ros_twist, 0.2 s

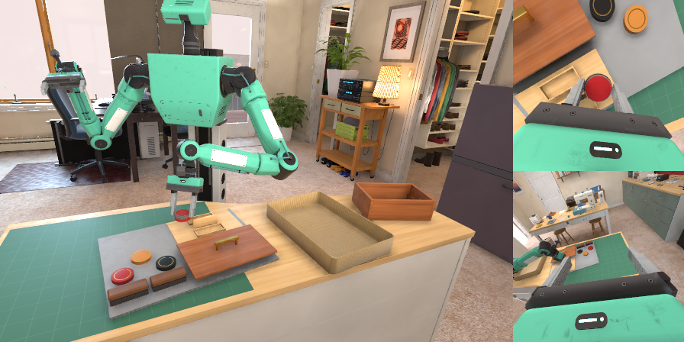R 413 -349 1153, 78 57 -27, 57 -82 -8, 110. L 546 171 802, 33 2 -94, 7 -100 1, 53. Base. Camera 1338 579 1293, -91 -19 -36, -22 97 5

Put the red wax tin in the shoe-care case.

right_twist: {linear: {x: 0.000, y: 0.002, z: 0.001}, angular: {x: 0.00, y: 0.00, z: 0.00}}
right_gripper: {position: 0.110}
left_twist: {linear: {x: -0.114, y: 0.213, z: 0.050}, angular: {x: -0.01, y: -0.02, z: 0.68}}
left_gripper: {position: 0.042}
cmd_vel: {linear: {x: 0.000, y: 0.000}, angular: {z: 0.00}}
